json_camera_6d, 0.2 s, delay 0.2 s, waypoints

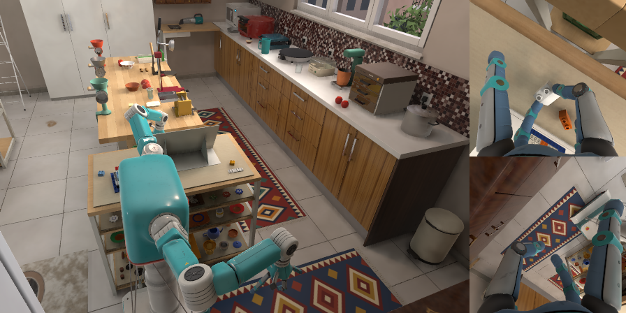R 146 441 1092, -3 83 56, -41 -52 75, 18, tips 0 -16 123, 95 0 110, 0 16 123, -96 0 108. L -528 -84 2135, -25 81 53, -10 -57 82, 25, tips 0 18 122, 83 0 119, 0 -20 122, -79 0 120. Base. Camera 1202, 4 -83 -56
{"right": {"position": [0.146, 0.441, 1.092], "rotation": [-0.911, 0.210, -0.354, -0.411, -0.524, 0.746], "gripper": 0.018, "thumb": [0.000, -0.016, 0.123], "index": [0.095, 0.000, 0.110], "middle": [0.000, 0.016, 0.123], "ring": [-0.096, 0.000, 0.108]}, "left": {"position": [-0.528, -0.084, 2.135], "rotation": [-0.962, -0.153, -0.225, -0.100, -0.569, 0.816], "gripper": 0.025, "thumb": [0.000, 0.018, 0.122], "index": [0.083, 0.000, 0.119], "middle": [0.000, -0.020, 0.122], "ring": [-0.079, 0.000, 0.120]}, "base": [0.000, 0.000, 0.000]}

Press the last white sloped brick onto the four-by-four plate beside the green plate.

{"right": {"position": [0.146, 0.442, 1.092], "rotation": [-0.911, 0.212, -0.354, -0.412, -0.525, 0.745], "gripper": 0.020, "thumb": [0.000, -0.016, 0.123], "index": [0.097, 0.000, 0.108], "middle": [0.000, 0.016, 0.123], "ring": [-0.096, 0.000, 0.109]}, "left": {"position": [-0.527, -0.113, 2.114], "rotation": [-0.966, -0.227, -0.123, 0.026, -0.562, 0.827], "gripper": 0.011, "thumb": [0.000, -0.003, 0.109], "index": [0.083, 0.000, 0.119], "middle": [0.000, 0.011, 0.101], "ring": [-0.077, 0.000, 0.121]}, "base": [0.000, 0.000, 0.000]}
